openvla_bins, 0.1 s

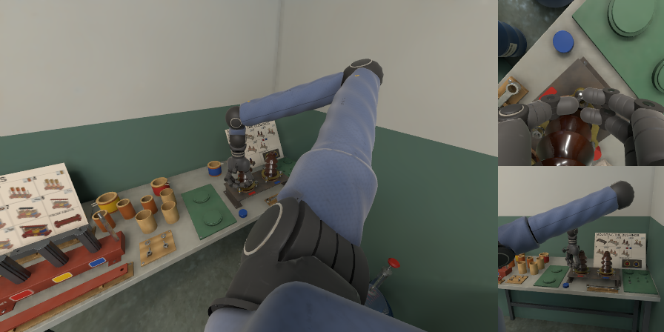R -50 104 859, 0 85 53, -97 -13 20, 3, tips 0 -15 158, 15 11 160, -15 10 160. Base. Head -68 32. Camera 641, 0 -85 -53

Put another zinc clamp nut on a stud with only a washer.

128 128 128 128 118 122 0 128 128 128 128 128 128 128 128 128 128 128 128 128 128
